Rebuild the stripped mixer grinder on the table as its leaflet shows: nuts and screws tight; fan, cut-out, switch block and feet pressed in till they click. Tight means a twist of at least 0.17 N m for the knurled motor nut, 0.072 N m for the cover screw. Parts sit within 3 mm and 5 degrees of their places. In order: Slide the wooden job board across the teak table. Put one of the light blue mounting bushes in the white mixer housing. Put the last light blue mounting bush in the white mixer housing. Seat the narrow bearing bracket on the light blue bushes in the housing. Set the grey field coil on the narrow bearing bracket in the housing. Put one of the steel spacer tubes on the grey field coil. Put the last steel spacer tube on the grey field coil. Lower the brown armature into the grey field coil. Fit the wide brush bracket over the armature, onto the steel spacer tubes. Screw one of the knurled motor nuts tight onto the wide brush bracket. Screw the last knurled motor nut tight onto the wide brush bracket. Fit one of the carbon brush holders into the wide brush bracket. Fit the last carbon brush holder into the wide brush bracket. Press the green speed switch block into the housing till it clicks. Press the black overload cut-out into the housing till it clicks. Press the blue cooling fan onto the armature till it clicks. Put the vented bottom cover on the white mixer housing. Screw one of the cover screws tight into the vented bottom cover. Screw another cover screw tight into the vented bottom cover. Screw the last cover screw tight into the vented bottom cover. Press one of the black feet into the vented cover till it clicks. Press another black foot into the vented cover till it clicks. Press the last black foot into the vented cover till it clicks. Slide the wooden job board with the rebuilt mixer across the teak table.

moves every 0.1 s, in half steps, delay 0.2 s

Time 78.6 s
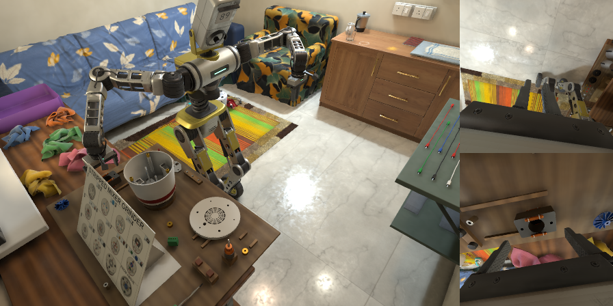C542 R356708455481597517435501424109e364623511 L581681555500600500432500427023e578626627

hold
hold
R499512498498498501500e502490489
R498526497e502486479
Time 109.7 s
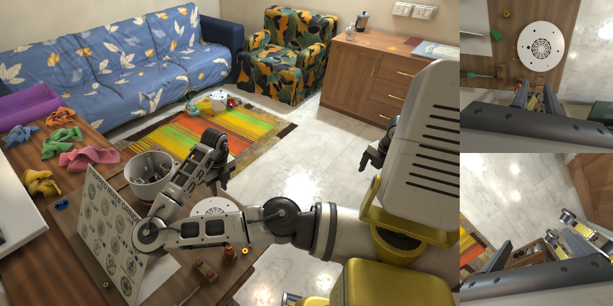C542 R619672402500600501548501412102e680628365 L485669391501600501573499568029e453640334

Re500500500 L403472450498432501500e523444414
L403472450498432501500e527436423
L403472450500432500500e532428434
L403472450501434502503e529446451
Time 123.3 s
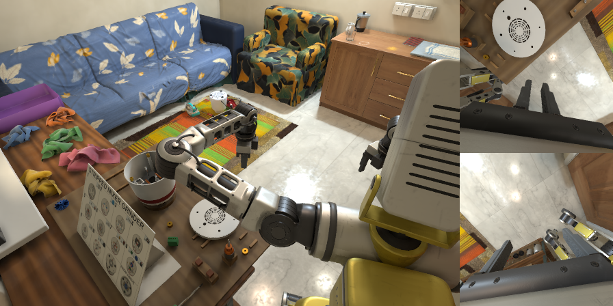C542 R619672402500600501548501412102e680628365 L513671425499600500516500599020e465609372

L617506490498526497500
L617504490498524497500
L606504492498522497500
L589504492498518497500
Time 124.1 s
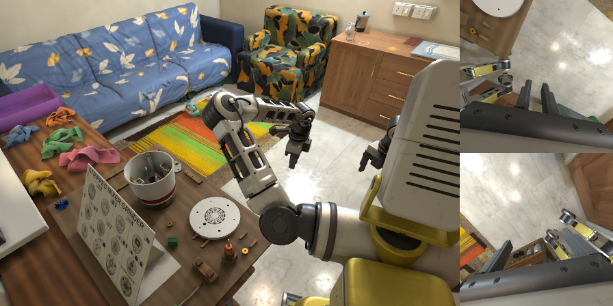C542 R619672402500600501548501412102e680628365 L555671423499600500546501589020e495592392

hold
hold
hold
B503500500
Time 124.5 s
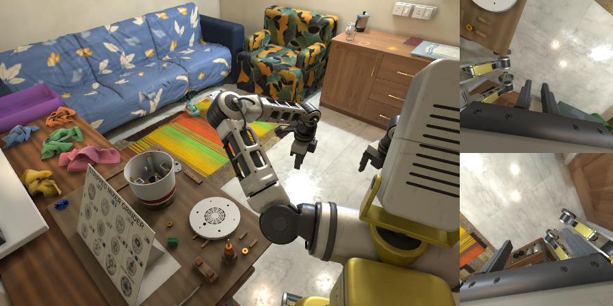C542 R619672402500600501548501412102e680628365 L559672422500600500548500588020e497593394

B509500500
L501500502 B517500500
B525500500
B532500500
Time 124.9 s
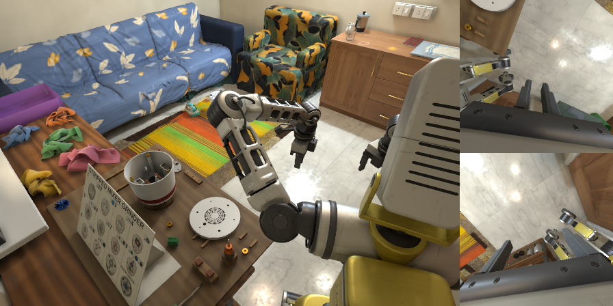C542 R620671404500600501548501412102e681628366 L559671424500600500548500588020e497593395

B540500500
B546500500
B552500500
B558500501
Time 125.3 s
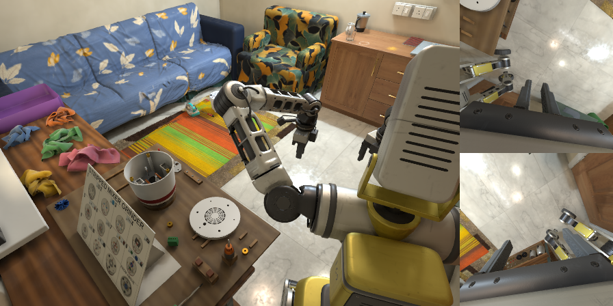C542 R624671418500600501548501412102e684628379 L564671438500600500548500588020e501593408

B563500501
B566500500
B568500500
B571500500
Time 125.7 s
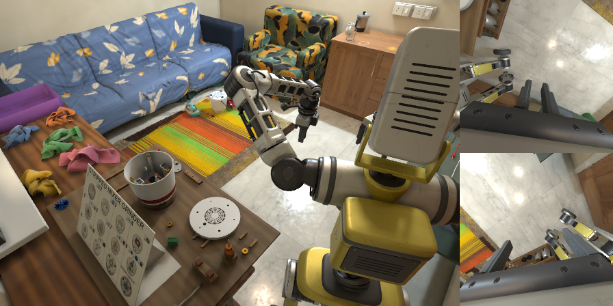C542 R631672443500600501548501412102e691628402 L570671463500600500548500588020e508593431

B572500500
B572500500
B572500501
B570500501
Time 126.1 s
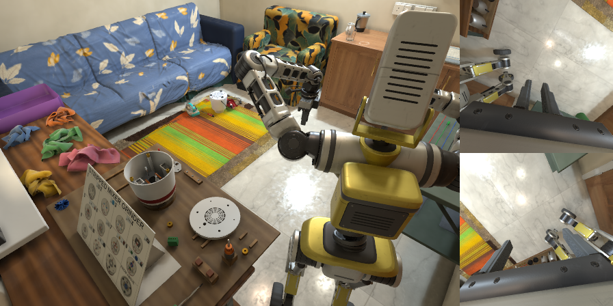C542 R640672476500600501548501412102e702628438 L580672496500600499548500588020e518593467

B568500500
B564500500
B560500500
B555500501
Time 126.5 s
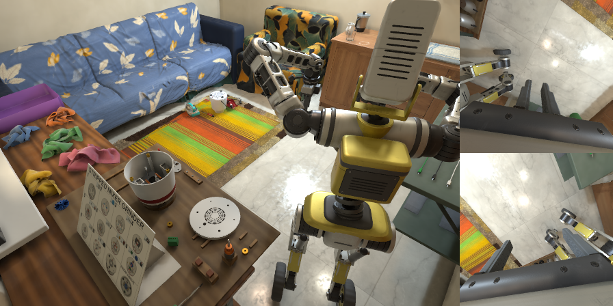C542 R647672501500600501548501412102e708628460 L587672521500600499548500588020e524593489

B549500500
B543500500
B536500500
B529500501
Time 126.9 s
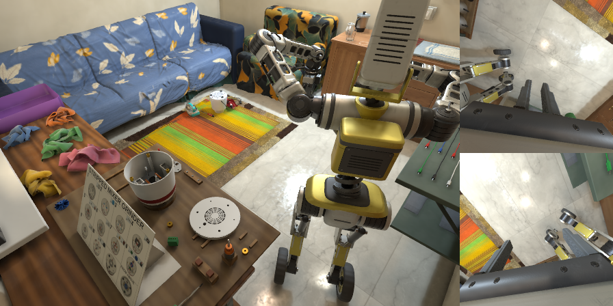C542 R654672523500600500548500412102e714628483 L593672543500600499548501588020e531593512

B521500500
B513500500
hold
hold
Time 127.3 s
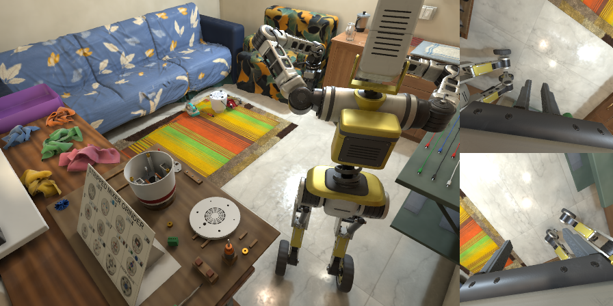C542 R657672534500600500548500412102e718628496 L596672554500600499547501588020e534593524

hold
B501500501
B504500504
B507500509
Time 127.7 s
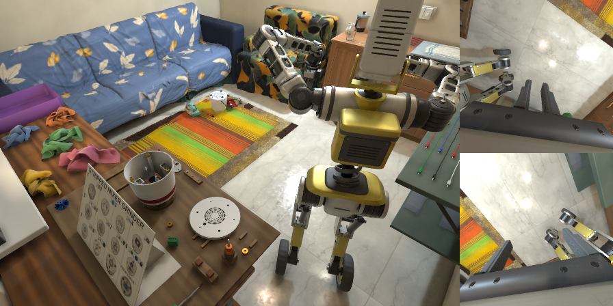C542 R657671534500600501548501412102e718628497 L596671554500600500547500588020e535593525

B509500514
B512500519
B515500524
B517501529
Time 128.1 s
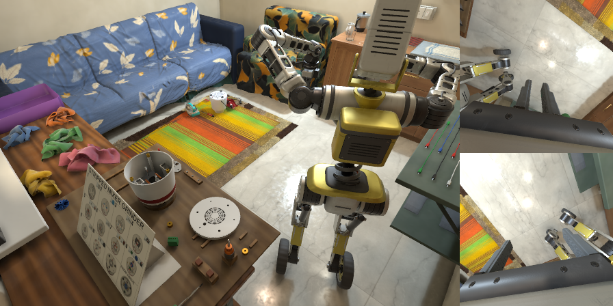C542 R655672538500600501551501414102e717628502 L594671556500600500545500589020e533593526

B520501533
R498500501 L497500499 B523501537
R498500501 B526501541
B528501546
